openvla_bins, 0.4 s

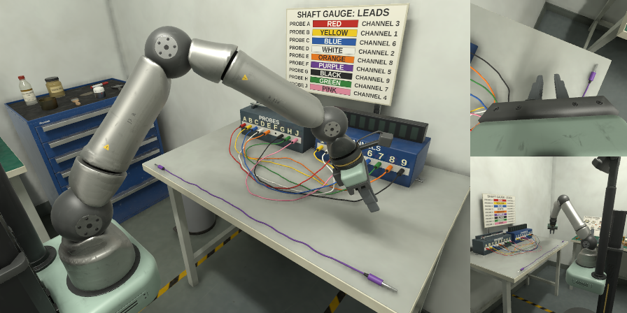R 322 108 694, 55 79 27, -27 48 -84, 22. Base. Camera 557, -7 -88 -47

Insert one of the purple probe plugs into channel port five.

113 155 84 133 175 154 52 128 128 128
